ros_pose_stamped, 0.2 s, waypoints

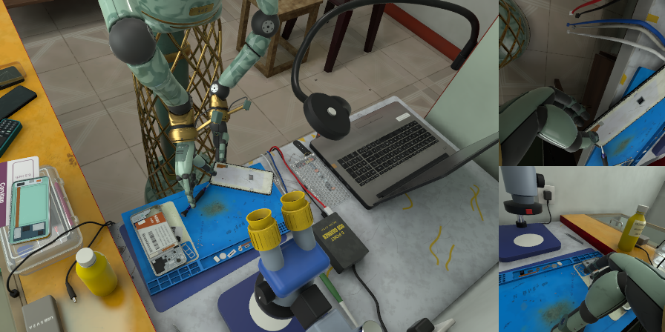R 411 -152 843, 48 31 -82, 54 -84 0, 60, tips 12 -10 103, 13 89 103, 5 36 62. L 316 -44 766, 85 -53 0, 0 0 100, 19, tips 13 -23 105, 18 -55 105, 3 -55 105. Camera 798 -366 1534, -45 40 -80, 54 83 11
right_pose: {position: {x: 0.4111, y: -0.1518, z: 0.8432}, orientation: {x: -0.915, y: -0.270, z: -0.288, w: 0.086}}
right_gripper: {position: 0.0599}
right_thumb: {thumb_x: 0.0123, thumb_y: -0.0100, thumb_z: 0.1034}
right_index: {index_x: 0.0127, index_y: 0.0887, index_z: 0.1034}
right_middle: {middle_x: 0.0051, middle_y: 0.0364, middle_z: 0.0625}
left_pose: {position: {x: 0.3158, y: -0.0441, z: 0.7663}, orientation: {x: 0.617, y: 0.342, z: 0.345, w: 0.619}}
left_gripper: {position: 0.0195}
left_thumb: {thumb_x: 0.0132, thumb_y: -0.0233, thumb_z: 0.1046}
left_index: {index_x: 0.0178, index_y: -0.0553, index_z: 0.1051}
left_middle: {middle_x: 0.0033, middle_y: -0.0554, middle_z: 0.1049}

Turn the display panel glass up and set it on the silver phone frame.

right_pose: {position: {x: 0.4126, y: -0.1601, z: 0.8458}, orientation: {x: -0.915, y: -0.270, z: -0.288, w: 0.084}}
right_gripper: {position: 0.0606}
right_thumb: {thumb_x: 0.0124, thumb_y: -0.0102, thumb_z: 0.1037}
right_index: {index_x: 0.0126, index_y: 0.0887, index_z: 0.1034}
right_middle: {middle_x: 0.0051, middle_y: 0.0364, middle_z: 0.0626}
left_pose: {position: {x: 0.3278, y: -0.0525, z: 0.7668}, orientation: {x: 0.617, y: 0.343, z: 0.344, w: 0.619}}
left_gripper: {position: 0.0132}
left_thumb: {thumb_x: 0.0132, thumb_y: -0.0297, thumb_z: 0.1030}
left_index: {index_x: 0.0178, index_y: -0.0517, index_z: 0.1040}
left_middle: {middle_x: 0.0033, middle_y: -0.0542, middle_z: 0.1049}
